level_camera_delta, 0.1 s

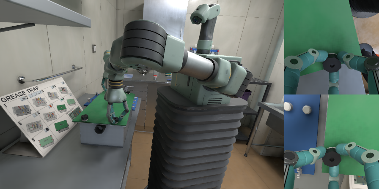R -219 320 1008, 0 100 -1, -43 -1 -90, 23, tips 0 -19 145, 18 6 146, -15 14 146. L -102 319 582, 0 100 0, 99 0 12, 23, tips 0 19 146, 17 -6 146, -21 -7 146. Base. Camera 492, 2 32 95, 100 -7 0

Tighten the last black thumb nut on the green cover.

R498499500500506500485t501518490i464501480m520472481 L500500498500506500486t500479489i478521481m535507480 B500500500
